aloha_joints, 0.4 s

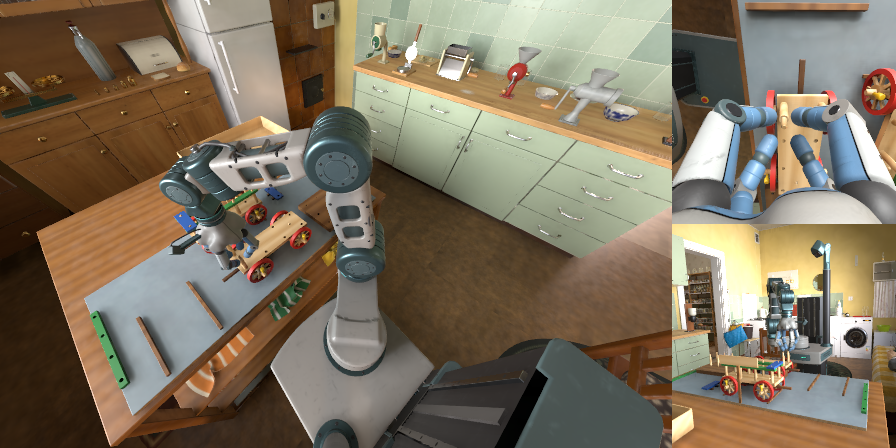R joints 45 -89 4 110 1 66 81, 417 116 952, 1 0 -100, 80 -61 1, 30, tips 0 -25 157, 25 0 157, 0 25 157, -24 0 157. Torso joints 524. Base. Camera -2 115 1489, 47 -40 -79, -65 -76 0
[0.777, -1.559, 0.069, 1.913, 0.018, 1.151, 1.416, 0.19, 0.000, -0.025, 0.157, 0.025, 0.000, 0.157, 0.000, 0.025, 0.157, -0.024, 0.000, 0.157, 0.524, 0.000, 0.000, 0.000]

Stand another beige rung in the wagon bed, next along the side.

[0.914, -1.448, -0.004, 1.950, 0.016, 1.189, 1.172, 0.19, 0.000, -0.025, 0.157, 0.025, 0.000, 0.157, 0.000, 0.026, 0.158, -0.025, 0.000, 0.157, 0.524, 0.000, 0.000, 0.000]
